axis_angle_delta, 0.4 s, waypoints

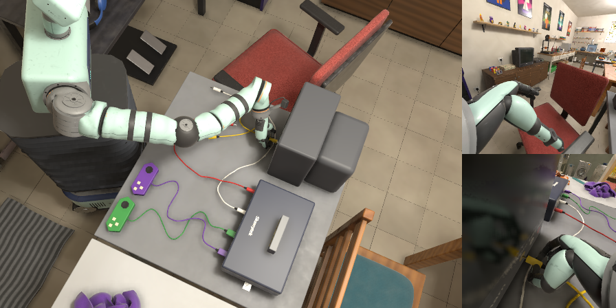R 681 -252 33, 52 -8 -85, -53 -82 -24, 1, tips 15 29 90, 16 48 91, 6 37 54. L 479 281 235, 36 -67 -65, -89 -45 -3, 81, tips 13 10 103, 18 -89 104, 3 -89 105. Base. Camera 398 -811 1305, 10 38 -92, 99 -13 5

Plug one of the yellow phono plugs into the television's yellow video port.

right position: 0.7 -0.4 0.0; rotation: -0.47 -0.75 0.46 0.1; gripper: 0.0; thumb: 0.3 1.6 -0.9; index: 0.2 -1.6 -1.0; middle: 0.0 0.0 -0.1
left position: 0.1 0.0 0.0; rotation: 0.80 0.60 -0.04 0.1
base: 0.0 0.0 0.0
